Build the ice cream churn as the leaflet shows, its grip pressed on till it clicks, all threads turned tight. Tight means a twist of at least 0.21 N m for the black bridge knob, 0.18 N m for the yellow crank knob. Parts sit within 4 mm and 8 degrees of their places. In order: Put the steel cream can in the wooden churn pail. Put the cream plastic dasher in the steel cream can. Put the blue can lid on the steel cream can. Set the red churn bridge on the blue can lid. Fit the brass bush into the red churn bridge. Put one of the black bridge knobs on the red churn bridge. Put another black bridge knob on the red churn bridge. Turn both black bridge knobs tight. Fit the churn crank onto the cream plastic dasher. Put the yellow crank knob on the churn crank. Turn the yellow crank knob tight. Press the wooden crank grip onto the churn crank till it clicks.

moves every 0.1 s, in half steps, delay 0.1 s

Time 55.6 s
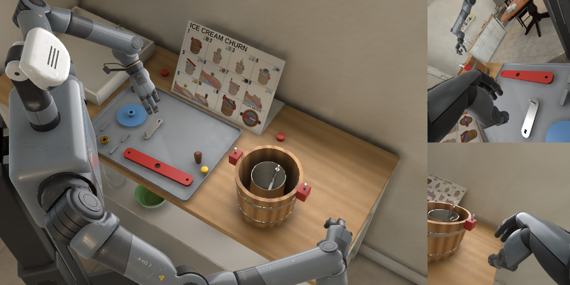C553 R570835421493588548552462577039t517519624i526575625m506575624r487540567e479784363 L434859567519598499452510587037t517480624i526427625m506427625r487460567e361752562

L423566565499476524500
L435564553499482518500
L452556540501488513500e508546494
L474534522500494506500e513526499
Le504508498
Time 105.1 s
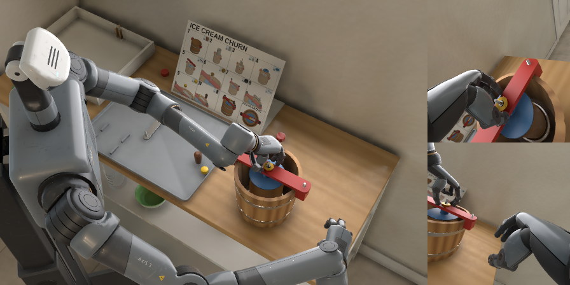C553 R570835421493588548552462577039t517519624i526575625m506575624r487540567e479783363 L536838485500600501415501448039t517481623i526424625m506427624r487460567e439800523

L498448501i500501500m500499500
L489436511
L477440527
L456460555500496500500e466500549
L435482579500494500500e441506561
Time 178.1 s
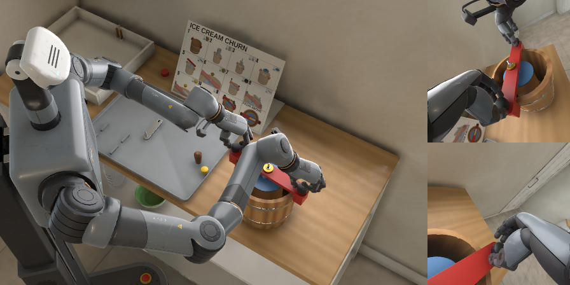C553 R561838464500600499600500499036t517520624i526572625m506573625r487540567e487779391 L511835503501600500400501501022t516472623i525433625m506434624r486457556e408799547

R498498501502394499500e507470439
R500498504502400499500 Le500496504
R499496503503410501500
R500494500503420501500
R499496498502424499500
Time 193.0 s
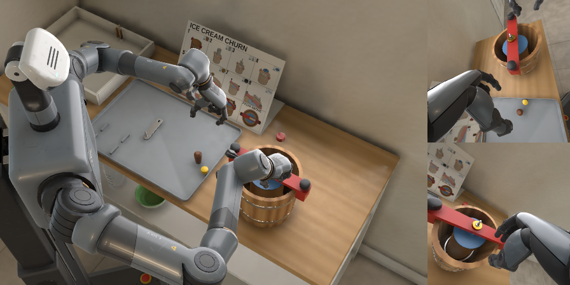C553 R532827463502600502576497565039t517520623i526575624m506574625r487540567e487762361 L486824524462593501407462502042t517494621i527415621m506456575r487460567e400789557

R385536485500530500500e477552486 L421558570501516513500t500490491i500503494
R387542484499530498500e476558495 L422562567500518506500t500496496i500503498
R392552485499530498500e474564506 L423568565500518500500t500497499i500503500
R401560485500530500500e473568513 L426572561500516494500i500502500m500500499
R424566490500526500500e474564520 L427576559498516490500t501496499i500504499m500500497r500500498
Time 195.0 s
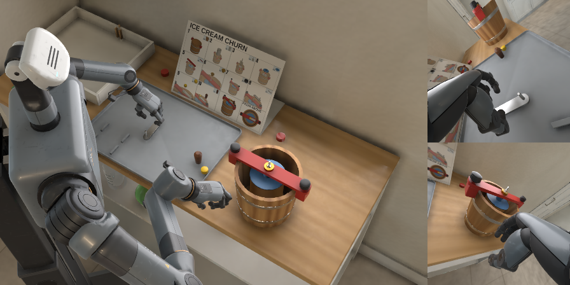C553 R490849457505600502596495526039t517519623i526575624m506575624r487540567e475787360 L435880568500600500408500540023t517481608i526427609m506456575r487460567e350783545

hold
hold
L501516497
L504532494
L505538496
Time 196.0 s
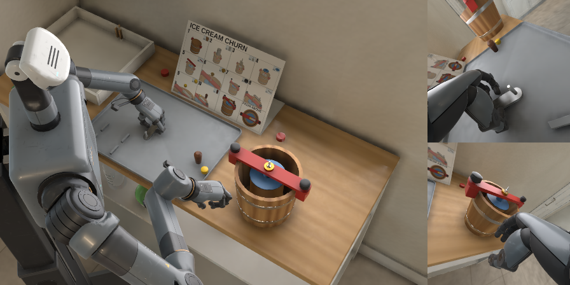C553 R491849457505600502596495526039t517519623i526575624m506575624r487540567e475787361 L436893567500600500409500541016t518477608i526432609m506456575r487460567e355791543

Lt500498500i500505500
Lt500498500i500505500
Lt500497500i500503500
Lt500499499i500502499m500500499
Lt500496498i500504497m500500497r500500498
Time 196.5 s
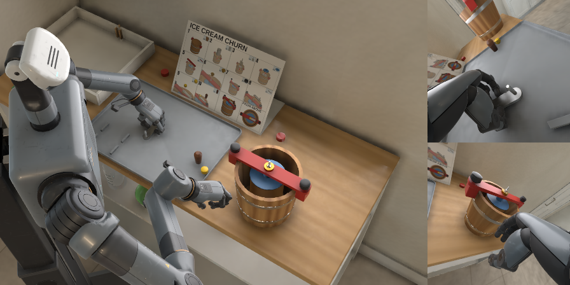C553 R491849457505600502596495526039t517519623i526575624m506575624r487540567e475787361 L436893567500600500409500541011t517474608i525437610m506456575r487460567e355791543

Lt501494497i500507496r500500497
Lm500500497
Lt501493498i499508497m500500497r500500497
L500496500m500500497r500500497
L502474499m500500497
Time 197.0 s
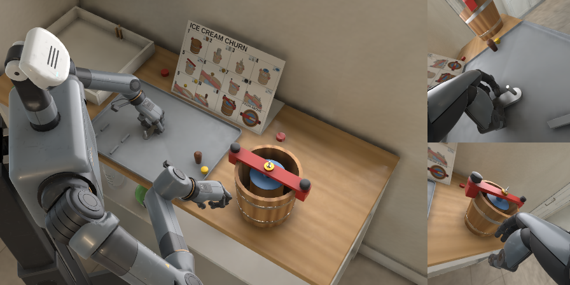C553 R491849457505600502596495526039t517519623i526575624m506575624r487540567e475787361 L436893567500600500409500541010t517473608i525437609m506456571r487460563e355791543

L506448498t501493497m500500497r500500497
L514424488
L525408477m500500497r500500497
L535406466500498500500
L545410457m500500497r500499498
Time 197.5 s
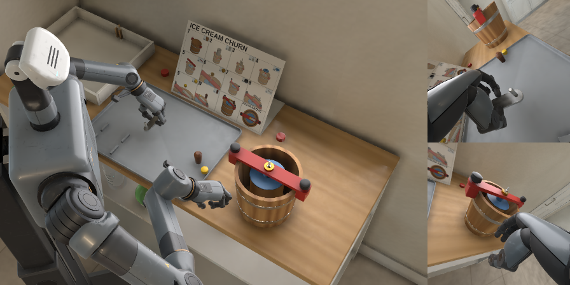C553 R491849457505600502596495526039t517519623i526575624m506575624r487540567e475787361 L440875564500600501409500541010t517473608i525438609m506456566r487460559e350783545

L553418452500496500500e498470516
L558424447
L561428444497498499500t502493497m500499499r500499499
L564432441497496499500
L565436438500496500500
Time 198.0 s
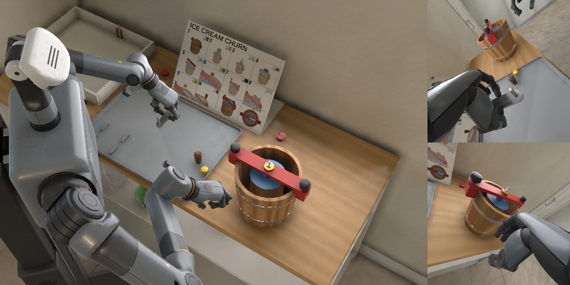C553 R491849457505600502596495526039t517519623i526575624m506575624r487540567e475787361 L455854550500600500408500538010t517473608i525438609m506455564r487458557e350776549

L567440437500496500500
L569442437
L571446436499496498500
L570448434
L569452432500496500500
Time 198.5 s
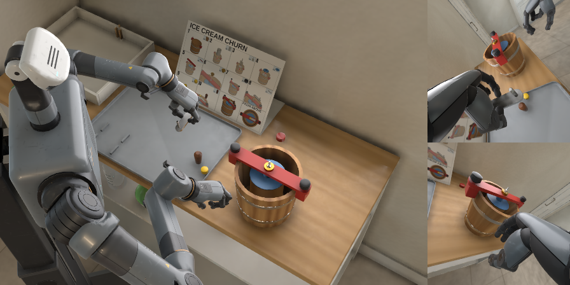C553 R491849457505600502596495526039t517519623i526575624m506575624r487540567e475787361 L473838532500600500406500535010t517473608i525438609m506455563r487458557e361783553

L573454431
L575456430500496500500
L575460430
L575462430499496498500
L576464427499496498500
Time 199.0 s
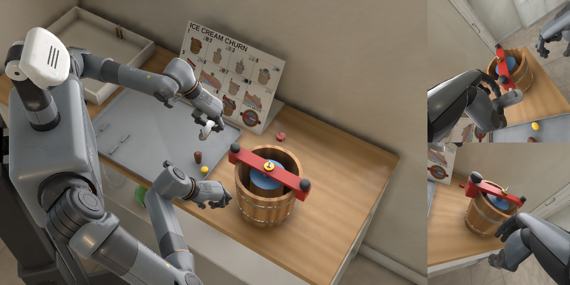C553 R491849457505600502596495526039t517519623i526575624m506575624r487540567e475787361 L493827513499600500405499532010t517473608i525438609m506455563r487458557e385793554

L576468427500496500500
L576474427500496500500
L577478425
L577486425499496498500
L579492426499496498500
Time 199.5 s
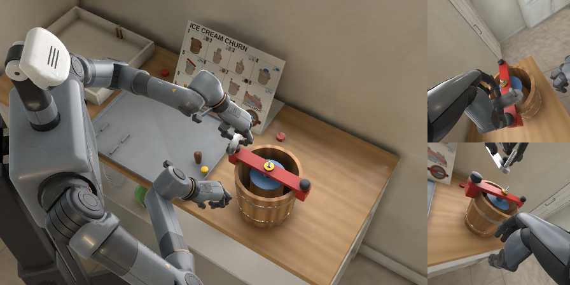C553 R491849457505600502596495526039t517519623i526575624m506575624r487540567e475787361 L514819493498600500404498528010t517473608i525438609m506455563r487458557e415798546

L576508427499496498500
L570526429
L552550448499498498500
L534562466
L514544488
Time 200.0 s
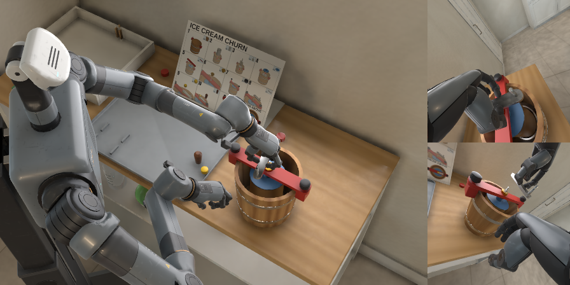C553 R491849457505600502596495526039t517519623i526575624m506575624r487540567e475787361 L532827476498600500403498526010t517473608i525438609m506455563r487458557e435799531

L502516499
hold
L498500501500500500500
L500500500
hold
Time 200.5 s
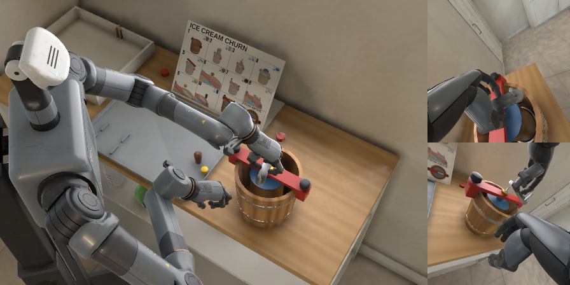C553 R491849457505600502596495526039t517519623i526575624m506575624r487540567e475787361 L533830475499600500403499525010t517473608i525438609m506455563r487458557e435800529

L501502502498498505500
L501502502498498510500
L501502502496498512500
L500504500496498512500
L500508500498498510500
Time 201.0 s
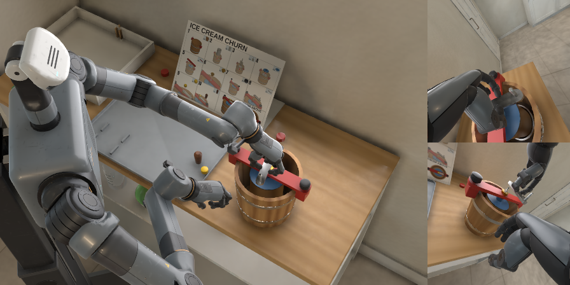C553 R491849457505600502596495526039t517519623i526575624m506575624r487540567e475787361 L533831475491600497403492524010t517473608i525438609m506455563r487458557e437799528

L501512502499500507500
L503510501499500503500
L502506499
L498504501
L496504502
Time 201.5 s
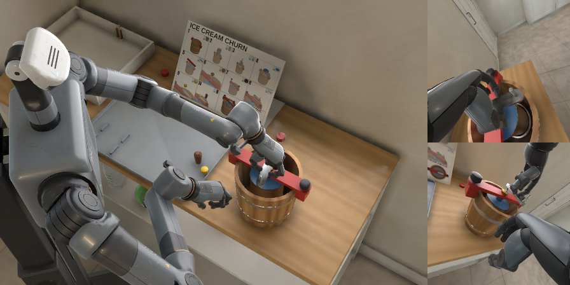C553 R491849457505600502596495526039t517519623i526575624m506575624r487540567e475787361 L533834475487599496404489524010t517473608i525438609m506455563r487458557e438799527

L498504501
L500504500
hold
hold
hold
L499506498
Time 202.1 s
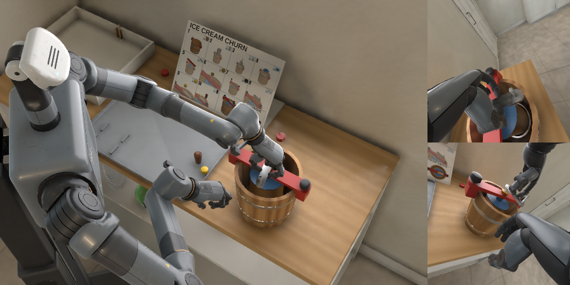C553 R491849457505600502596495526039t517519623i526575624m506575624r487540567e475787361 L533834475487599496404489524010t517473608i525438609m506455563r487458557e438799527

L499514498501500502500
L500520500
L500518500
hold
hold
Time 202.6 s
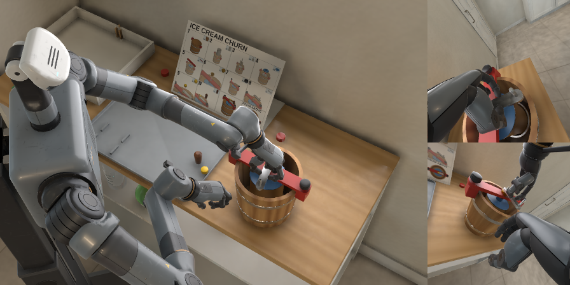C553 R491849457505600502596495526039t517519623i526575624m506575624r487540567e475787361 L533838475487599497404488524010t517473608i525438609m506455563r487458557e438800526

hold
L506498498500484500500t502494497r500499500
L514496496500466500500i499507496
L518496497499452498500t502495498i499507497
L521498498499444498500i499506497
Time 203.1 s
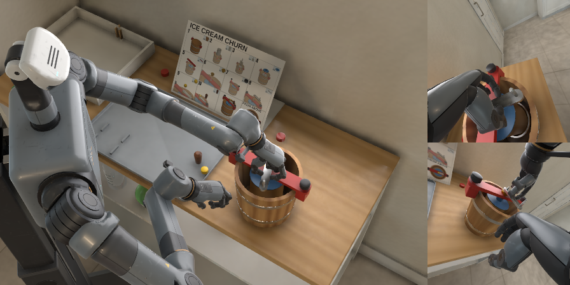C553 R491849457505600502596495526039t517519623i526575624m506575624r487540567e475787361 L535838475487599494401488507010t517473608i525438609m506455563r486457557e438801524

L520500500500442500500e518504464
L520500502500444500500e520498466
L516502502501458497500t502496497
L510506502501474497500
L503506501500488500500t502496498
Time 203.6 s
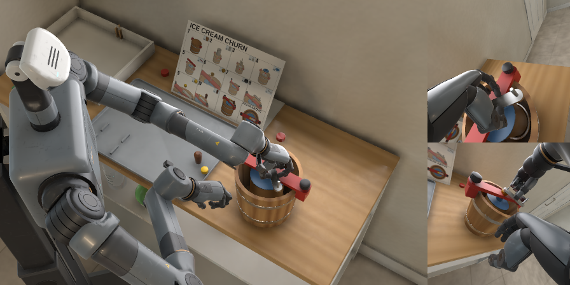C553 R491849457505600502596495526039t517519623i526575624m506575624r487540567e475787361 L540838475491599489408488464010t518473608i525438609m506455563r486457557e442802514

hold
hold
hold
Lt501498499i500503499
Lt500500499i500501500
Lt500501500i500499500
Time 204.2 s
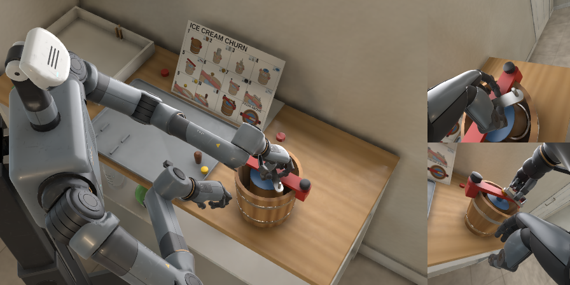C553 R491849457505600502596495526039t517519623i526575624m506575624r487540567e475787361 L540839475492599488410488459010t518473608i525438610m506455563r486457557e442802513

Lt500502500i500498500
Lt500503500i500497500
Lt500507501i501491500m500501505r500502504
Lt500506500i501491499m500502507r500503506
Lt500503499m500502507r500502507
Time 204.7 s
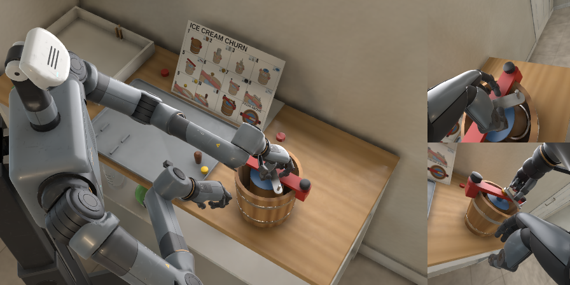C553 R491849457505600502596495526039t517519623i526575624m506575624r487540567e475787361 L540839475492599488410488459016t518477608i526434610m506455564r486457557e442802513

Lt499501499m500500506r500501506
Lm500499505r500500504
hold
Lr500500501
Lr500500501
